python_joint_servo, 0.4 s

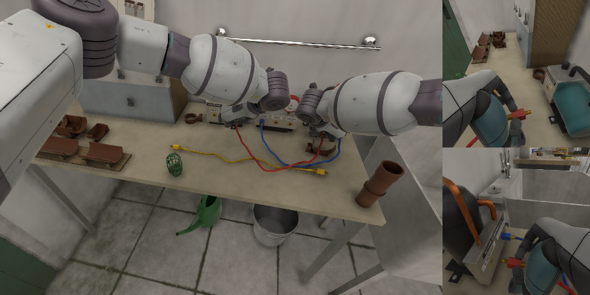R joints 124 22 -125 75 -116 75 -14, 944 -195 59, 49 9 -87, -1 -99 -11, 5, tips 22 38 134, 27 72 134, 9 56 79. L joints 128 21 -119 87 -108 92 0, 853 140 117, 46 0 -89, 22 -97 11, 6, tips 24 -38 134, 27 -72 134, 9 -56 78. Torso joints 418. Base. Head 16 43. Camera 223 22 595, 70 19 -69, 27 -96 0
right.servo_j([2.172, 0.382, -2.173, 1.310, -2.030, 1.307, -0.250])
right.gripper.move(0.005)
right.move_thumb(0.022, 0.038, 0.134)
right.move_index(0.027, 0.072, 0.134)
right.move_middle(0.009, 0.056, 0.079)
left.servo_j([2.239, 0.373, -2.079, 1.515, -1.890, 1.605, 0.002])
left.gripper.move(0.006)
left.move_thumb(0.024, -0.038, 0.134)
left.move_index(0.027, -0.072, 0.134)
left.move_middle(0.009, -0.056, 0.078)
torso.move(0.418)
base.move(0.000, 0.000, 0.000)
head.move(0.271, 0.756)

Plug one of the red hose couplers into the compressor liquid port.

right.servo_j([2.159, 0.370, -2.171, 1.279, -2.030, 1.297, -0.262])
right.gripper.move(0.000)
right.move_thumb(0.027, 0.064, 0.120)
right.move_index(0.032, 0.049, 0.120)
right.move_middle(0.009, 0.055, 0.080)
left.servo_j([2.238, 0.373, -2.079, 1.514, -1.889, 1.604, 0.000])
left.gripper.move(0.000)
left.move_thumb(0.027, -0.052, 0.128)
left.move_index(0.029, -0.063, 0.130)
left.move_middle(0.009, -0.056, 0.077)
